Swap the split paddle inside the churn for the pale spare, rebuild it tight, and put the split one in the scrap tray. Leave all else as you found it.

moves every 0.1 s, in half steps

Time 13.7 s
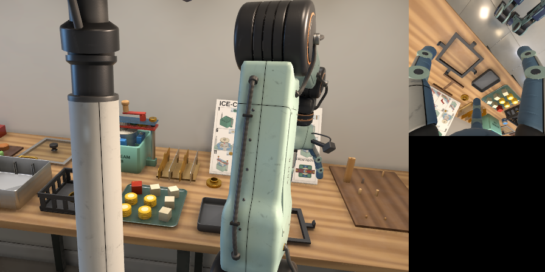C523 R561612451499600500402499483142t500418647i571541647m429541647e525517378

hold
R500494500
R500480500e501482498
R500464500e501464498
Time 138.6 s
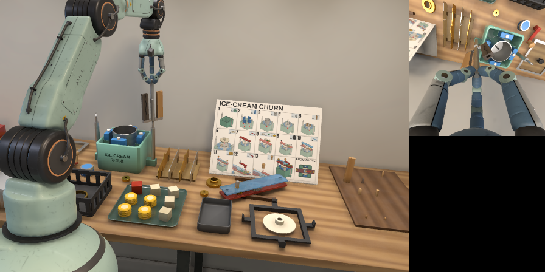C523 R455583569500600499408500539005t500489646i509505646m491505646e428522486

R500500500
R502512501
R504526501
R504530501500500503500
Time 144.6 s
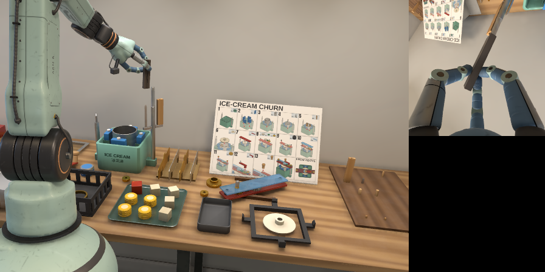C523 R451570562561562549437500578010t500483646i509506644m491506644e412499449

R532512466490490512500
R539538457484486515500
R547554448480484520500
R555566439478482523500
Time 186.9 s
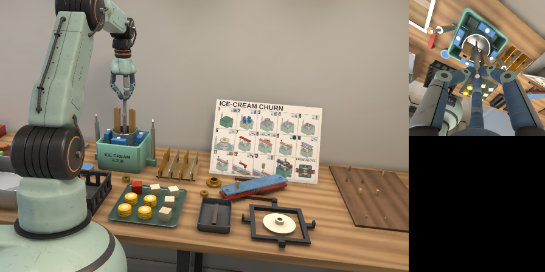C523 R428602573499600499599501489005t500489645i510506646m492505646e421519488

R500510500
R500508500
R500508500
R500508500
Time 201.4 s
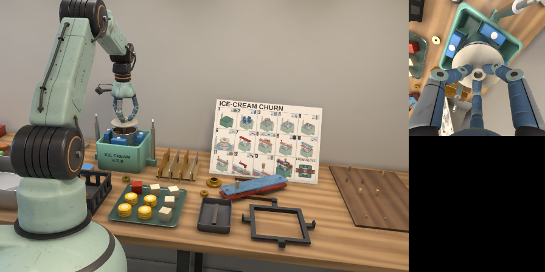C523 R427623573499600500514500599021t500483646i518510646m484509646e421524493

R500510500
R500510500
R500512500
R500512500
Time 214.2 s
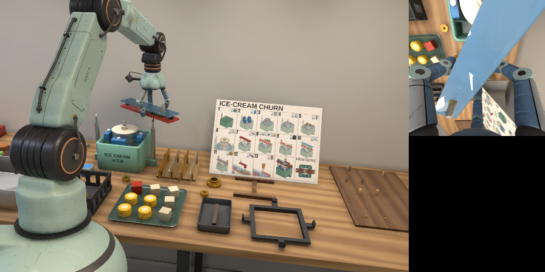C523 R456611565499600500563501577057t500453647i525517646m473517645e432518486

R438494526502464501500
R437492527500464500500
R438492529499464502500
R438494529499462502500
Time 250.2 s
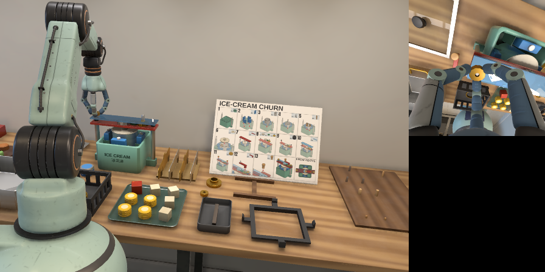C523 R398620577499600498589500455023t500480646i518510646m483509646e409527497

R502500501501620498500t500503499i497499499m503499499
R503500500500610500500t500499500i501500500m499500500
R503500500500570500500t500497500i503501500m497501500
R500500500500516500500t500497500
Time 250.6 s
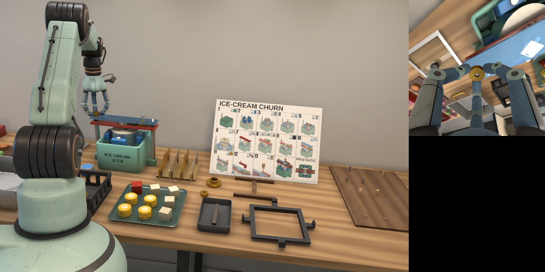C523 R399620577499600499535499406027t500478646i519510646m481511647e410527496

R500500500500454500500
R500500500500406500500i500501500m499501500
R500500500500386500500i500501500
R500500500500382500500
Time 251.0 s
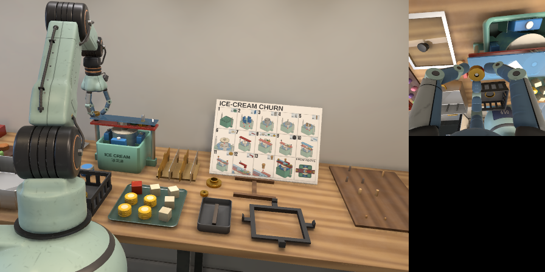C523 R399620577499600499580500440031t500476646i520511646m479512647e410527496

R500500500500380500500t500499500i501501500m499501500
R500500500500382500500
R500500500500380500500t500499500
R500500500499382502500
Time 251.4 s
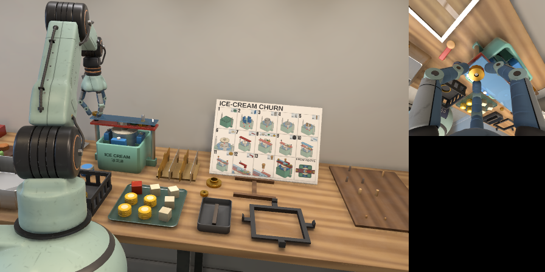C523 R399620577500600499596501527033t500476646i521512646m479512647e409527496

R500500500499382502500i500500501
R500500500500382500500
R500500500500382500500
R500500500500382500500
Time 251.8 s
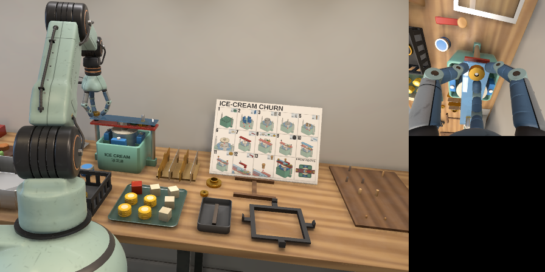C523 R399620577500600499539501592033t500475646i521512647m479512647e409527497

R500500500499382502500
R500500500499380502500
R500500500500382500500
R500500500500382500500
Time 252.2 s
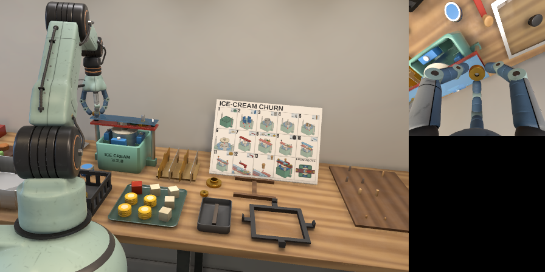C523 R399620577500600499452501588033t500475646i521512647m479512647e409527496

R500500500500382500500
R500500500499382502500
R500500500499380502500
R500500500502384501500
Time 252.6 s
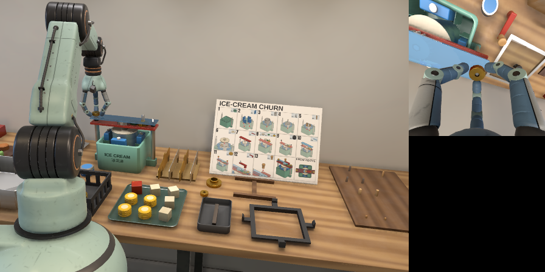C523 R399620577499600498401500517033t500475646i521512647m479512647e409528497

R500500500502382501500
R500498500500382500500
R500500500500382500500
R500500500500380500500t500505500i495497500m504498500
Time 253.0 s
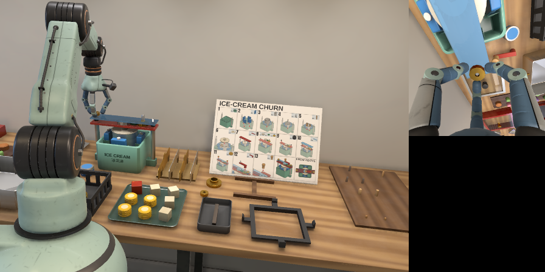C523 R399620577499600499425499434033t500475646i521512647m479512647e409527496

R500500500500380500500
R500500500500398500500m504497500
R500500500500482500500t500501499i497498498m502499499
R500500500500570500500t500505498i492495496m508497497
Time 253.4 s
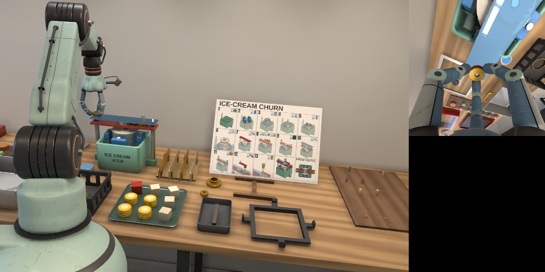C523 R399620577500600499474499403026t500479647i518510647m481510647e409527497

R500500500500612500500t500508496i488493493m512495494
R500500500500620500500t500510496i486494493m512492494
R500500500500618500500i485494493m512492494
R500498500500608500500i485495493
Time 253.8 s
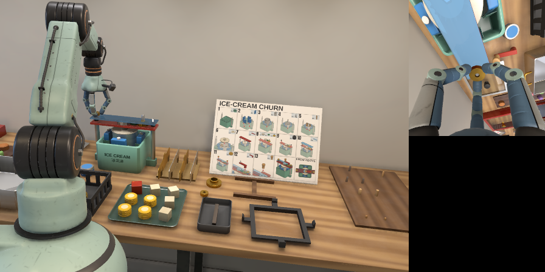C523 R399621577499600499410499457023t500480646i518508646m483511646e410527496

R500498500500570500500m511491494
hold
Rt500507497i487497495m509492495
Rm509493495
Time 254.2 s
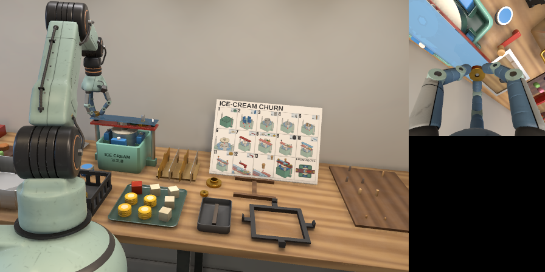C523 R399621577499600499401499486024t500480646i518509646m483510646e410527496

R499498502500508500500t500508496i486496494m510492494
R499498502498546499500t500509496i485495493m511492494
R499498502498584499500t500510495i484494492m512491493
R499498502501604498500t500511495i483493491m514490492
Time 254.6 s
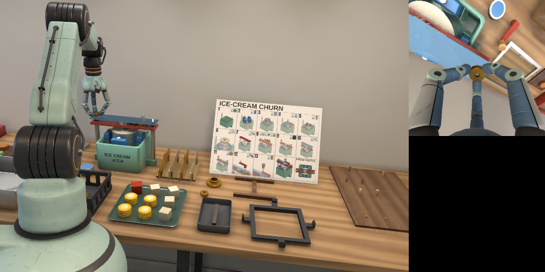C523 R399621577499600498402500519023t500480646i517509646m483510646e409528497

R500498500501610498500
R500498500500610500500i482494492
R499498502500606500500
R499498502500606500500
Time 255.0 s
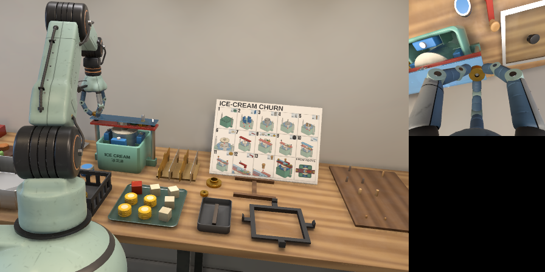C523 R399621577499600498447501585023t500480646i517508646m483510646e409527497

R502498501501608498500
R502498501501608498500
R502498501500608500500
R502498501500608500500
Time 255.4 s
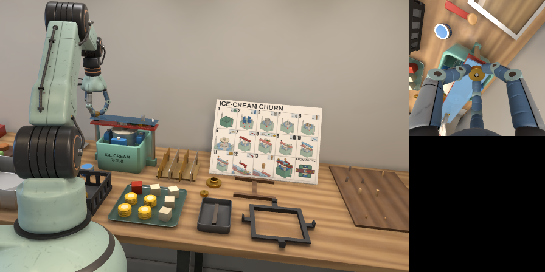C523 R398621577499600499515501599023t500480646i517508646m483510646e409527496

R502498501500602500500
R502498501500560500500t500512495i483496492
R501498498500522500500
hold
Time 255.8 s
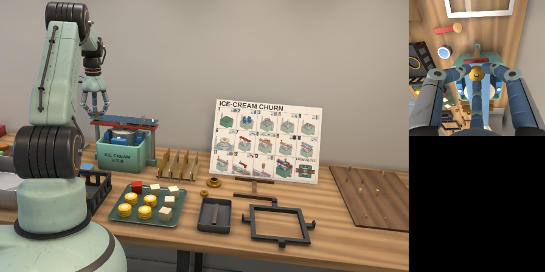C523 R398621577499600499567502574023t500480646i517508646m483510646e409527496

hold
R502498501500534500500i482497492m513489493
R502498501498568499500
R501498498498582499500
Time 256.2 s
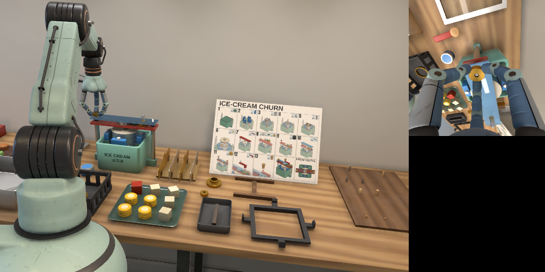C523 R398621577499600498584502555023t500480646i517508646m483510646e409528497

R501498498501576498500
R501498498501550498500i482498492m513488492
hold
Ri481499492m512486492
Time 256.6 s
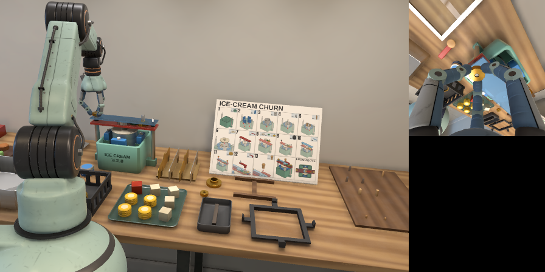C523 R398621578500600499598501521022t500481646i517507646m483512646e409527497

hold
Rt500508496i487496494m510491494
Rt500503499i495500498m503496498
Rt500499500i501501500m499501500
Rt500497500i502502500m497502500
Rt500496500i503503500m496502500
hold
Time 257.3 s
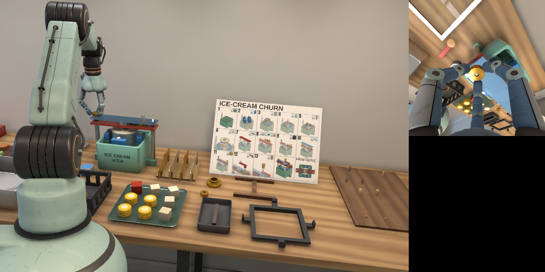C523 R399620577500600499598501521030t500477646i521508646m480514646e409527496

Rt500499500
Rt500499500i502503500m499500500
Rt500499500i501503500m499499500
Rt500498500m499499500
R500496500i500502500m499499500
R500486500
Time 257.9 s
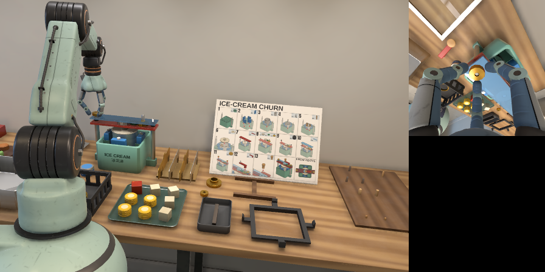C523 R399620577500600499598501521035t500475646i522512646m478513646e409527496

R502472501m499500500
R505456497
R515450492500498500500t500499500i501501500m499501500
R535468480500494500500
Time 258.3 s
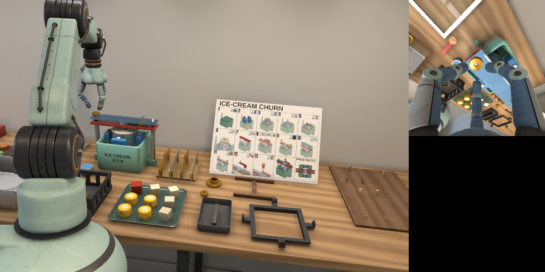C523 R400612577500600499598501521036t500474646i522513647m478513646e410524494

R560490467500488500500m499500500
R585504454500484500500
R601510444500482500500
R608510440500480500500
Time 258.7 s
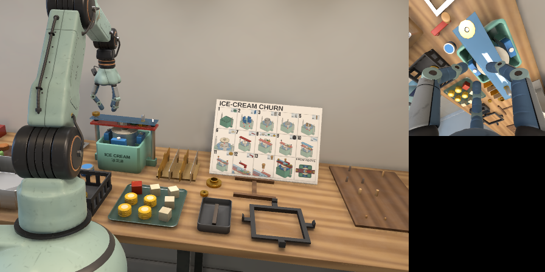C523 R417611567499600500595501532037t500473646i523514647m477513646e417517486

R610512439498480499500
R610514439498480499500
R608518440500480500500
R608526440500480500500
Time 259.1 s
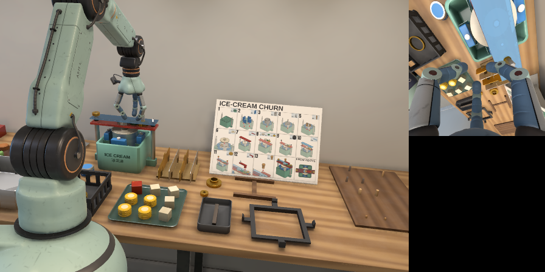C523 R442614554499600500589501546038t500473646i523514647m477513646e425511477

R605536443498480499500
R602548443498482499500
R599556443498482499500
R598560445498482499500
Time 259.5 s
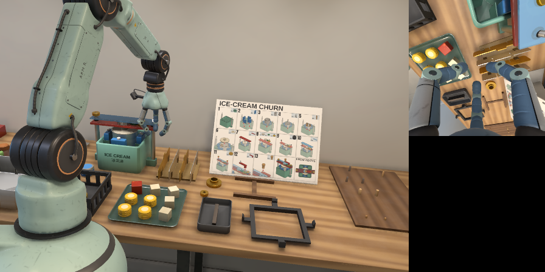C523 R464624541498600500581501558038t500473646i523514647m477513646e433511476

R597560446498482499500
R598560447500482497500
R597560446501482498500
R597560446500482500500
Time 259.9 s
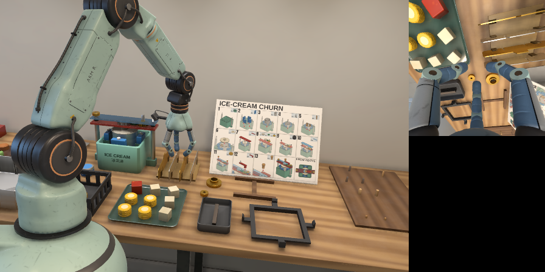C523 R486638528499600500573501569038t500473646i523514647m477513646e445516478

R595560448498482499500
R586558453500484497500
R571552461501488498500
R546540474500492500500
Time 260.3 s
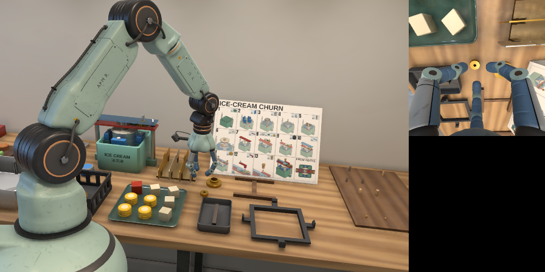C523 R504650518498600500564501577038t500473646i523514647m477513646e458524480

R526526485498494499500
R510512495
hold
R500500500
